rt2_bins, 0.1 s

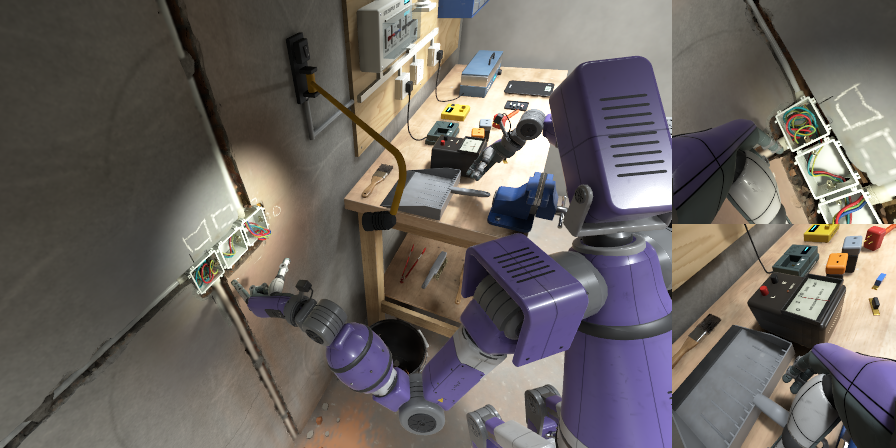R 630 -96 992, -9 71 -70, 79 -38 -49, 90, tips 15 -12 123, 21 97 126, 4 88 125, -13 81 122. L 379 623 1066, 100 5 -4, 5 -98 21, 82, tips 14 24 118, 21 -106 124, 6 -40 64, -10 -38 59. Camera -229 535 1683, 75 -14 -65, -27 -96 -11

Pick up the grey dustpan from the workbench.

0 127 129 123 131 131 128 16 128 128 128 128 128 128 128 128 128 128 128 128 128 128 128 128 128 128 37 128 128 128 128 128 128 128 128 128 128 128 128
